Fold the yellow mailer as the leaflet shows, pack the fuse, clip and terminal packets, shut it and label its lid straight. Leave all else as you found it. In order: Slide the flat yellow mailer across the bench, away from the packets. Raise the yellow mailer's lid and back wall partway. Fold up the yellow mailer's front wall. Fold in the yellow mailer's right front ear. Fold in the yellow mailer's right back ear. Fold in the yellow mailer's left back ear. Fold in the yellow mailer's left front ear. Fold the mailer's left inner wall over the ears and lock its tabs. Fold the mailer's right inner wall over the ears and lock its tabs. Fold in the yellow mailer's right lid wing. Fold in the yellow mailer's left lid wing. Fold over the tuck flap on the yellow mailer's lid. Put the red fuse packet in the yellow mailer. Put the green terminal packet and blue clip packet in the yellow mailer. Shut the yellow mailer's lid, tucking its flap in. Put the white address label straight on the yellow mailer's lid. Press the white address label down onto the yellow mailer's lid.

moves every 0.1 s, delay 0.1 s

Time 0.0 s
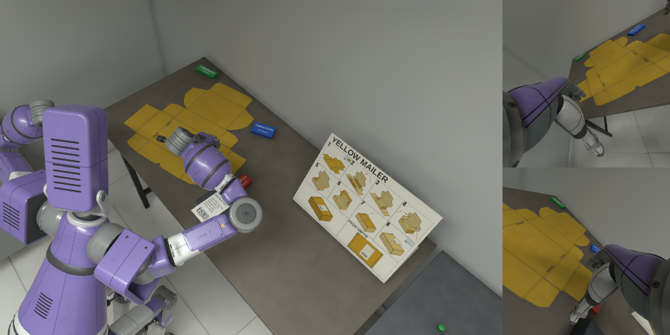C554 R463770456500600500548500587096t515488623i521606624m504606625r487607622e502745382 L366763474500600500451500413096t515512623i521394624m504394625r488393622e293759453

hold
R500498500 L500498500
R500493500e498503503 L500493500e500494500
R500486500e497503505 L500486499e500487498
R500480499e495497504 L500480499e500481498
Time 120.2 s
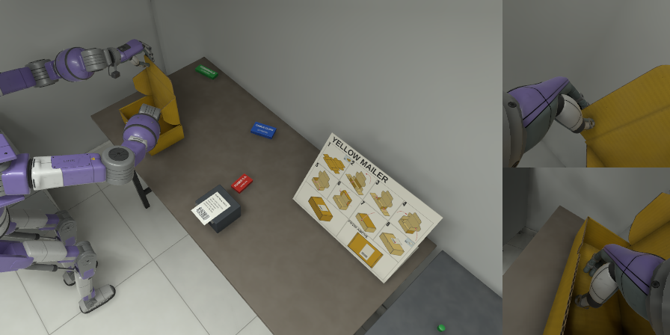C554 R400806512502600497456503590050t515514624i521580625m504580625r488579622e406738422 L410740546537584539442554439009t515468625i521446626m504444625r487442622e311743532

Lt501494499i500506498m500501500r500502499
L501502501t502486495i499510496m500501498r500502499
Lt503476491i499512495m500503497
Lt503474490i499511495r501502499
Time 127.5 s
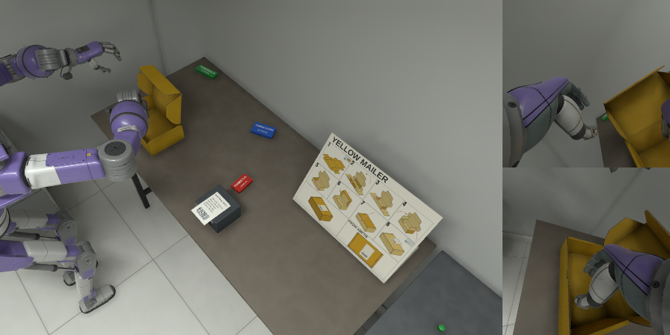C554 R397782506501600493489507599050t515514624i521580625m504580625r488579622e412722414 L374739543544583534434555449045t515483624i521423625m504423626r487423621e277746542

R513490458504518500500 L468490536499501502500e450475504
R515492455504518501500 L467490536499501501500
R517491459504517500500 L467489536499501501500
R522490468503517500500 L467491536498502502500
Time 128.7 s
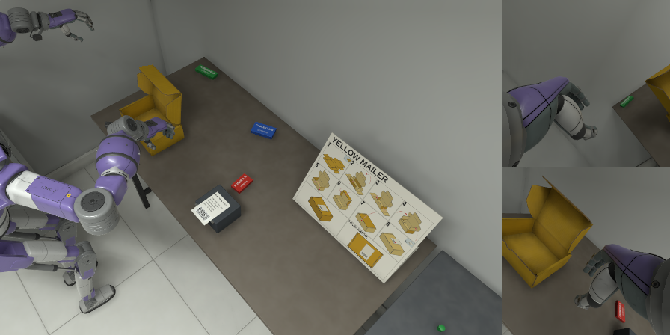C554 R426764469508599511556487581050t515514624i521580625m504580625r488579622e409716369 L345730575541587529429550450045t515483624i521423625m504423626r487423621e236721538

R526463478510505492500
R527463478509505492500
R527464479509505493500
R527464479510506493500
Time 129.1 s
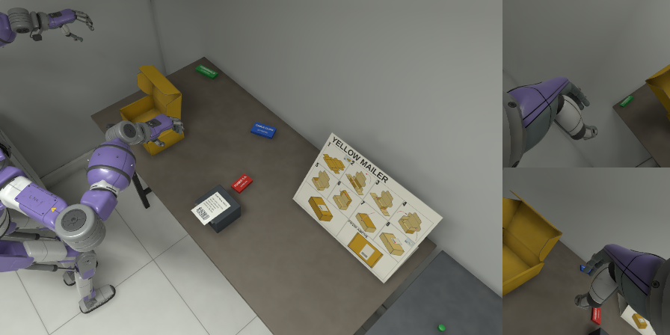C554 R438748460520595523560469574050t515514624i521580625m504580625r488579622e403714357 L345730575541587529429550450045t515483624i521423625m504423626r487423621e236721538

R527464479510505492500
R525466480509505492500
R520473483507504494500
R512484491504502497500
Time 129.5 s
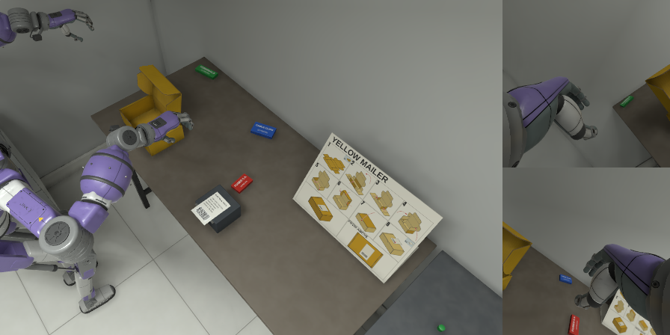C554 R449733452533588534561453564050t515514624i521580625m504580625r488579622e398713348 L345730575541587529429550450045t515483624i521423625m504423626r487423621e236721538

R506494496
hold
R500500500
R499500500500501500500
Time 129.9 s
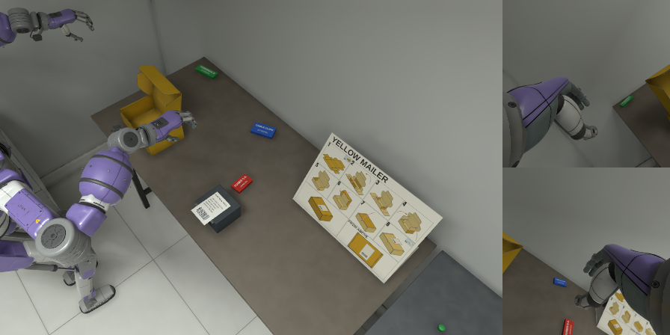C554 R452730450534587536561450562050t515514624i521580625m504580625r488579622e396713347 L345730575541587529429550450045t515483624i521423625m504423626r487423621e236721538

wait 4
L500500499
hold
hold
hold
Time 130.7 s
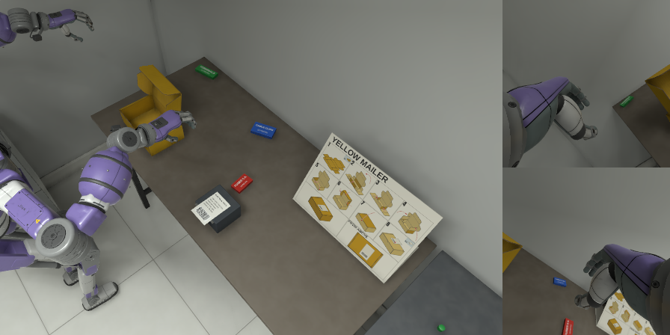C554 R452730450535587536561450562050t515514624i521580625m504580625r488579622e396713347 L345730575541587529429550450045t515483624i521423625m504423626r487423621e236721538

B503499500
B515496500
B530492500
R505503502500500500500 B543489500
B548488500
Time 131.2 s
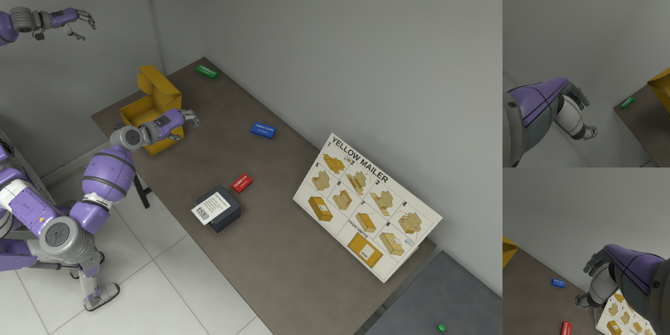C554 R456729452535587536561450561050t515514624i521580625m504580625r488579622e402713349 L349729577541586530430551450045t515483624i521423625m504423626r487423621e241721541

R502501501 B543489500
B528493500
hold
L495498498
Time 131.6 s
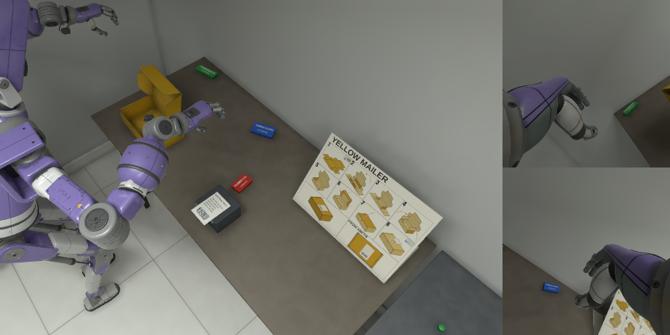C554 R474731461534587536561450562050t515514624i521580625m504580625r488579622e418713357 L367730586540587529429550450045t515483624i521423625m504423626r487423621e258721549

hold
hold
hold
hold
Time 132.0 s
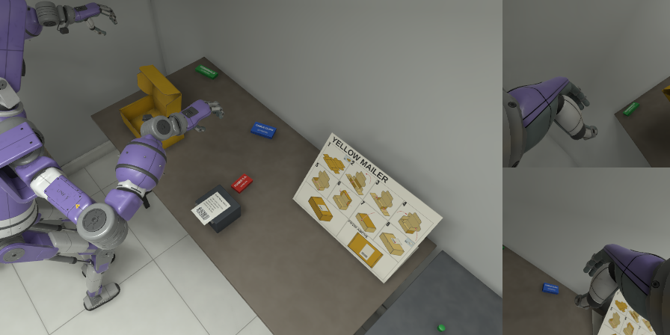C554 R472729460535587536561450562050t515514624i521580625m504580625r488579622e418713357 L365729585541586529430550450045t515483624i521423625m504423626r487423621e257721549

hold
R501502499t500499500r500501500
R509518498496500503500t500494500i500506500m500506500r500507500
R517534495493499507500t500488500i500511500m500512500r500512500
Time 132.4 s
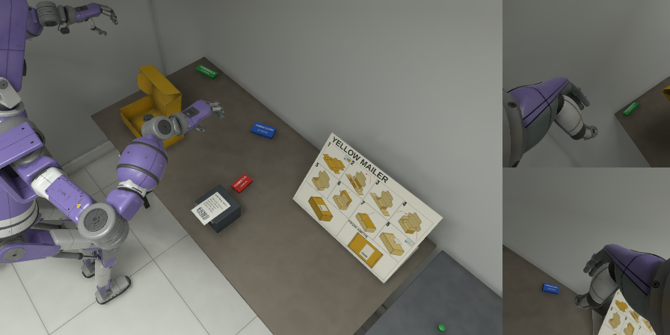C554 R473730460535587536561450562050t515514624i521580625m504580625r488580622e418713357 L366730585541587529429550450045t515483624i521423625m504423626r487423621e257721549

R520542494492499508500t500484500i500516500m500516500r500516500
R521543493491499508500t500482500i500517500m500518500r500517500
R521543494491500508500t500486500i500511500m500513500r500513500
R521543494491500508500i500507499
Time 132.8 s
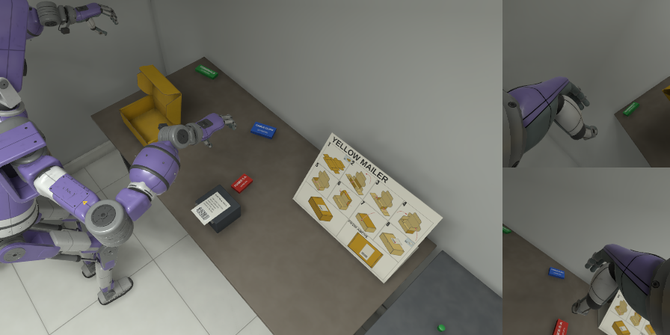C554 R481746457525593526565464567083t515498624i521597626m504596626r488596622e420714361 L366730586541587529429550450045t515483624i521423625m504423626r487423621e257721549

R521544494491499508500
R521542494492499508500
R521542494492500508500e512505522
R521543494491500508500
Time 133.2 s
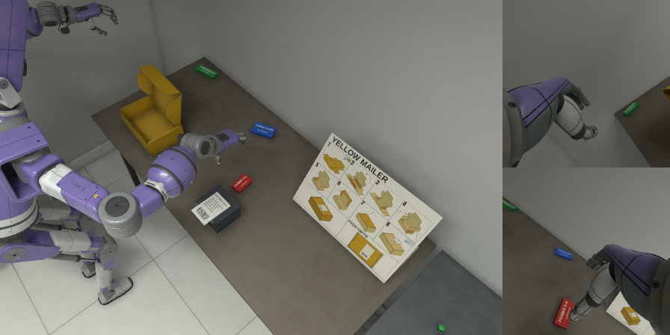C554 R489765455513598514567481571096t515491624i521603625m504603626r488604622e425717368 L366730586541587529429550450045t515483624i521423625m504423626r487423621e257721549

R520539495492499507500
R517538495492499506500
R512524496495500504500
R506512498
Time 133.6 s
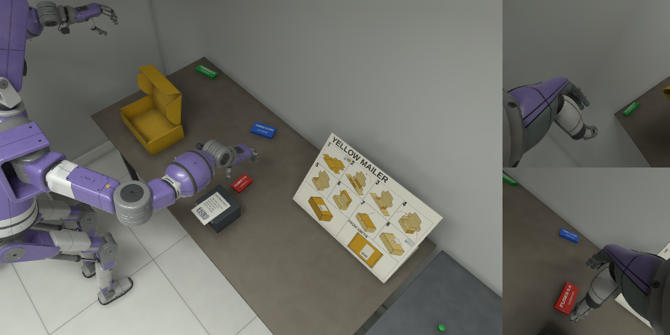C554 R497782452502600502568497574096t515490623i521603625m504603626r488604622e430721379 L366730586541587529429550450045t515483624i521423625m504423626r487423621e257721549

hold
R500501500
hold
hold
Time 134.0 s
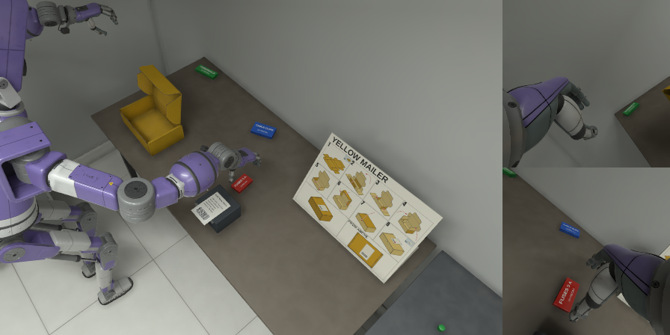C554 R498785451500600501568500573096t515490623i521603625m504603626r488604622e431722381 L366730586541587529429550450045t515483624i521423625m504423626r487423621e257721549

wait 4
R499499500
hold
R500500499
hold
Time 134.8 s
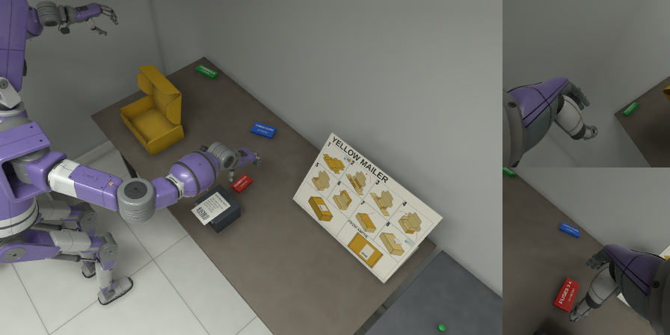C554 R498785451500600501568499573096t515490623i521603625m504603626r488604622e431722381 L366730586541587529429550450045t515483624i521423625m504423626r487423621e257721549

R499510500
R497526502500499500500
R497538503
R498539502
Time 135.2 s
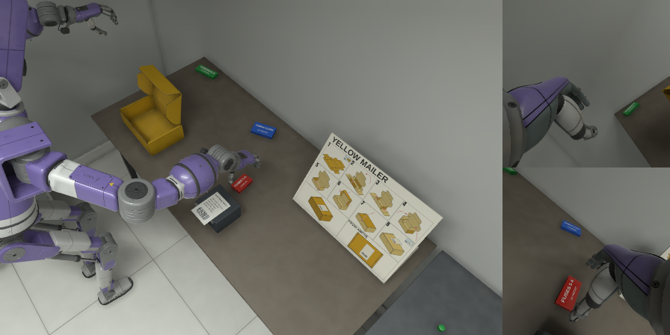C554 R498790451500600500568500574096t515490623i521603625m504603626r488604622e431724382 L366730586541587529429550450045t515483624i521423625m504423626r487423621e257721549

R499534500e502511510
R500525499
R500515500
R499509500
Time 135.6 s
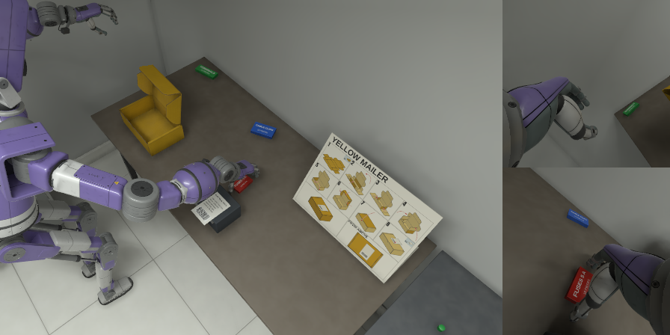C554 R497804452500600501567499574096t515490623i521603625m504603626r488604622e431729385 L366730586541587529429550450045t515483624i521423625m504423626r487423621e257721549

hold
hold
R500500500
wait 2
Rt500508501i500497500m500496500r500496500
Ri500497500
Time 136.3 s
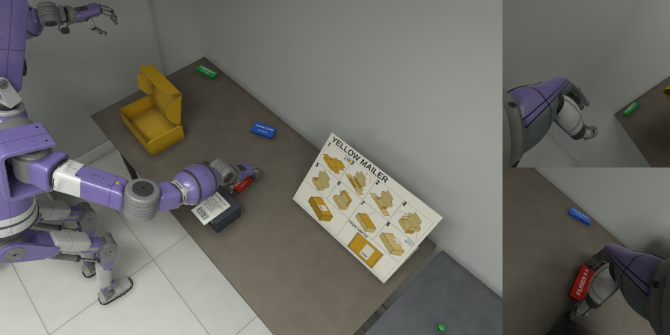C554 R497806452500600501567499574096t515490623i521603625m504603626r488604622e431730386 L366730586541587529429550450045t515483624i521423625m504423626r487423621e257721549

Rt500507501i500498500m500496500
Rt500505500m500496500r500496500
Rt500504500m500496500
Rt500504500i501505499m500496500r500496500
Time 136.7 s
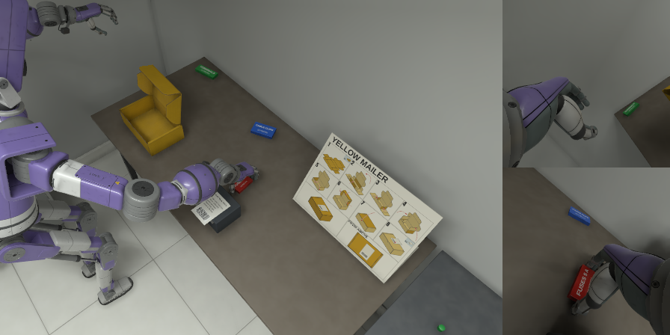C554 R497806452500600501567499574082t515500625i520595627m504598626r488598622e431730386 L366730586541587529429550450045t515483624i521423625m504423626r487423621e257721549

Rt500505500i501508498m500496500r500496500
Rm500496500
Rt500504500m500496500r500496500
Rt500504500m500495500r500496500
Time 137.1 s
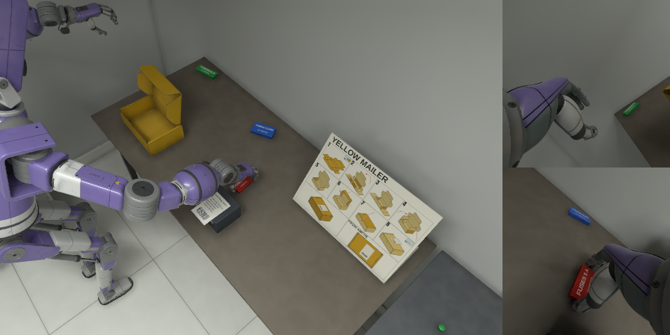C554 R497806452500600501567499574078t515504624i521603625m504593626r488594622e431730386 L366730586541587529429550450045t515483624i521423625m504423626r487423621e257721549

Rt500501500m499500500r500500499
Rt500506500i499497501m500499500
Rt500511500i499495501m500498499r500502500
Rt500511500i500494502
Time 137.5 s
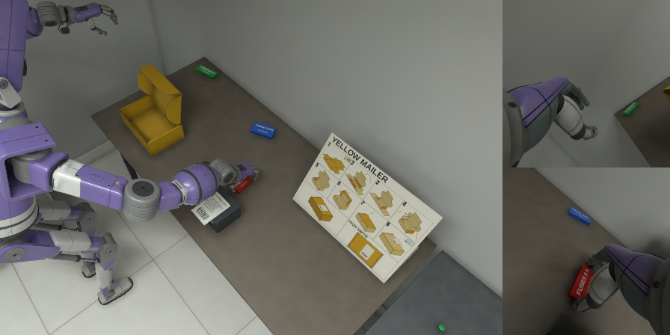C554 R497806452500600501567499574076t515506624i521602625m504593626r488593621e431730386 L366730586541587529429550450045t515483624i521423625m504423626r487423621e257721549

Rt500510500i500495501m500494500r500498500
Ri500496501m500491500r500497500
R500494500
R500484500t499509500r500497500
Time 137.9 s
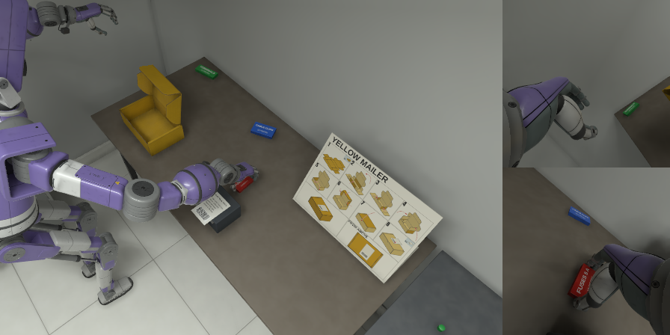C554 R497806452500600500567500574071t516509625i521596627m504593625r487593621e431730386 L366730586541587529429550450045t515483624i521423625m504423626r487423621e257721549

R501475500i500499500
R500473500r500497500
R499466501
R496455501
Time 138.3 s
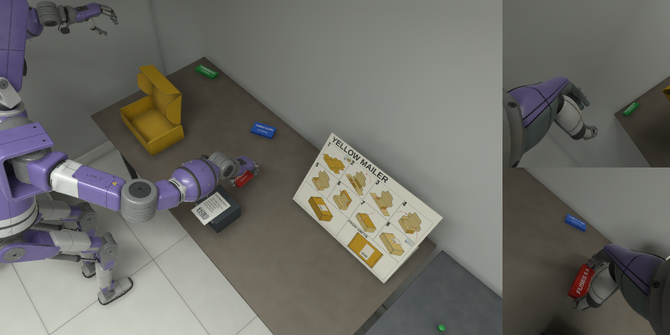C554 R497796452500600501567499574071t516508625i521595627m504593625r487592621e431727383 L366730586541587529429550450045t515483624i521423625m504423626r487423621e257721549

R491447503500501500500
R486446504499502501500t498510499m501493500e496478486
R479449506499502501500e496480487
R472453509e495484487
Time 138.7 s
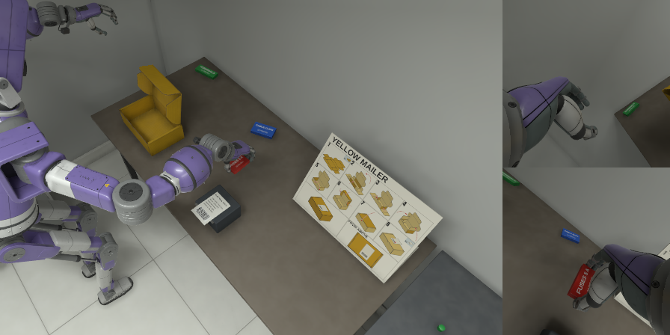C554 R494777453500600500568500573071t515508625i521595627m504593625r487592621e430719378 L366730586541587529429550450045t515483624i521423625m504423626r487423621e257721549

R465458511500501500500
R460464513
R454470516500501501500
R450478517500501501500
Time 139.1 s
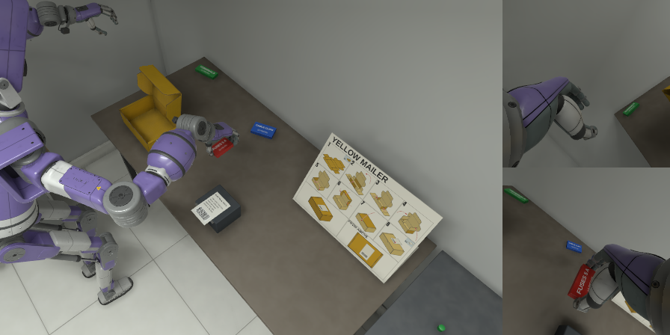C554 R477757458501600500570499572071t515508624i521595627m504593625r487592621e428713373 L366730586541587529429550450045t515483624i521423625m504423626r487423621e257721549

R448485519500501500500
R448489520500501500500
R448494520500501501500e505495512
R447498521500502501500e507494517
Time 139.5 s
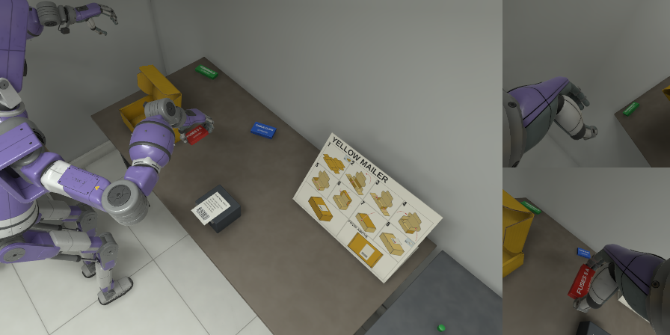C554 R455751466501600500571499570071t515508624i521595627m504593625r487592621e428712373 L366730586541587529429550450045t515483624i521423625m504423626r487423621e257721549

R446502522e509495522
R447505522500501501500e510497528
R449507522500501501500e510497535
R449509524500501501500e511498541
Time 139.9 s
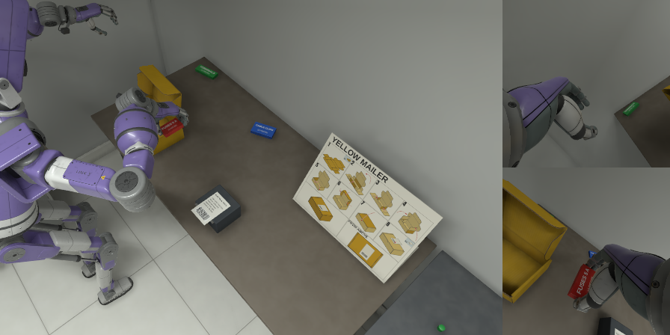C554 R433752475500600500573499568071t515508624i521595627m504593625r487592621e431710382 L366730586541587529429550450045t515483624i521423625m504423626r487423621e257721549

R449513525500501501500e509499550
R450514526
R451515527500501500500
R452519528
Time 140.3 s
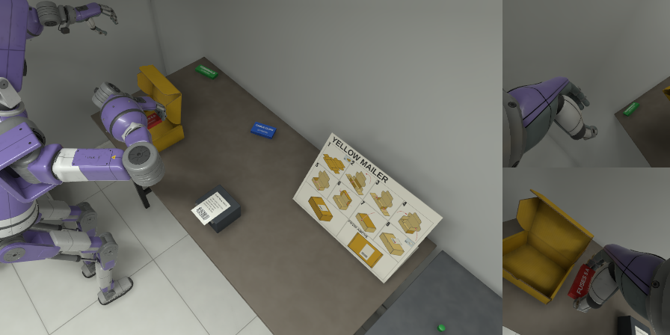C554 R412757485500600500574500567071t515508624i521595627m504593625r487592621e435709401 L366730586541587529429550450045t515483624i521423625m504423626r487423621e257721549

R456519529500502500500e492508564
R457521531e487509564
R460524533500501500500e482513560
R464526536500501501500e478517555
